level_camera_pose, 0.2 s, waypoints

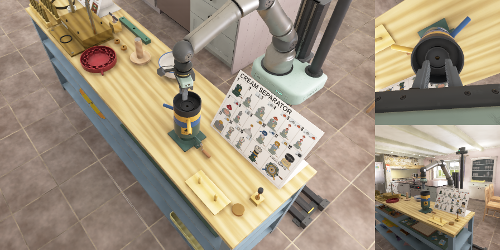R -15 944 878, 0 100 0, -32 0 95, 27. Base. Camera 2049, 0 80 60, 100 0 0
R496736470500600500468500595027 B500500500

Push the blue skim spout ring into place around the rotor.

R490736474500600500484500599027
